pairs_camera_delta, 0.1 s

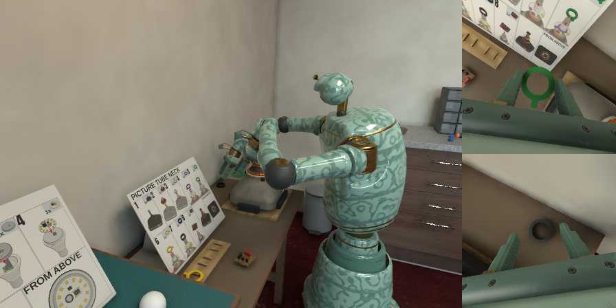R -45 113 1631, -48 87 12, -30 -29 91, 66. L 27 71 1190, -53 81 26, 2 -30 95, 51. Base. Camera 665, 0 -95 -30

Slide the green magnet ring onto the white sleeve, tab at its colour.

R: position x=+0 y=+0 z=+0 | L: position x=+21 y=-40 z=+33 rotation rx=+0.4 ry=-4.2 rz=-1.6 grip=-10 | base forward=+0 left=+0 turn_left=+0.0
